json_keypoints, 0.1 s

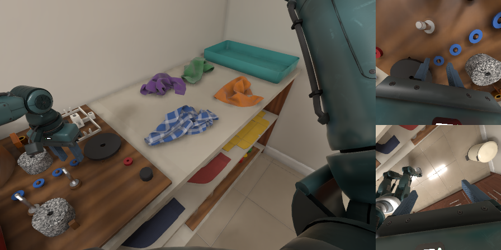R 164 -571 1192, 0 0 -100, 0 -100 0, 110. L 577 123 892, 0 -1 -100, 50 87 -1, 42. Base. Camera 104 -38 1329, 67 -34 -66, -46 -89 0
{"right": {"points": [163.5, -571.0, 1312.3, 163.6, -506.0, 1192.3, 163.5, -636.0, 1192.3]}, "left": {"points": [577.4, 123.4, 1011.8, 592.7, 149.2, 891.6, 561.8, 95.9, 892.0]}, "base": [0.0, 0.0, 0.000]}

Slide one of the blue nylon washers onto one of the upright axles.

{"right": {"points": [163.6, -571.0, 1312.3, 163.6, -506.0, 1192.3, 163.6, -636.0, 1192.3]}, "left": {"points": [576.5, 123.7, 1002.8, 592.2, 150.5, 882.8, 561.4, 97.1, 882.7]}, "base": [-0.2, 0.2, 0.000]}
